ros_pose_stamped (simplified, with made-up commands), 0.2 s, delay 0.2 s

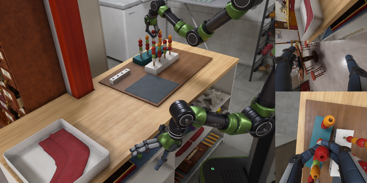R 508 -712 175, -13 -12 -98, -88 47 6, 1, tips 0 -10 145, 12 8 147, -12 8 146. L 592 353 102, 78 20 -60, -58 -15 -80, 126, tips 0 75 145, 12 -74 147, -12 -74 147. Base. Camera 581 1011 861, 3 -83 -56, -100 0 -6
right_pose: {position: {x: 0.5075, y: -0.7120, z: 0.1749}, orientation: {x: 0.515, y: -0.852, z: 0.017, w: 0.089}}
right_gripper: {position: 0.0007}
right_thumb: {thumb_x: 0.0000, thumb_y: -0.0095, thumb_z: 0.1445}
right_index: {index_x: 0.0115, index_y: 0.0084, index_z: 0.1468}
right_middle: {middle_x: -0.0115, middle_y: 0.0082, middle_z: 0.1460}
left_pose: {position: {x: 0.5923, y: 0.3529, z: 0.1024}, orientation: {x: -0.706, y: 0.548, z: -0.276, w: 0.354}}
left_gripper: {position: 0.1261}
left_thumb: {thumb_x: 0.0000, thumb_y: 0.0752, thumb_z: 0.1454}
left_index: {index_x: 0.0115, index_y: -0.0741, index_z: 0.1465}
left_middle: {middle_x: -0.0115, middle_y: -0.0741, middle_z: 0.1465}
base: {forward: 0.0000, left: 0.0000, turn_left: 0.000}

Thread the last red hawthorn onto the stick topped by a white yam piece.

right_pose: {position: {x: 0.5076, y: -0.7130, z: 0.1728}, orientation: {x: 0.515, y: -0.852, z: 0.015, w: 0.090}}
right_gripper: {position: 0.0004}
right_thumb: {thumb_x: 0.0000, thumb_y: -0.0065, thumb_z: 0.1430}
right_index: {index_x: 0.0115, index_y: 0.0036, index_z: 0.1447}
right_middle: {middle_x: -0.0115, middle_y: 0.0053, middle_z: 0.1452}
left_pose: {position: {x: 0.5929, y: 0.3520, z: 0.1024}, orientation: {x: -0.706, y: 0.548, z: -0.276, w: 0.354}}
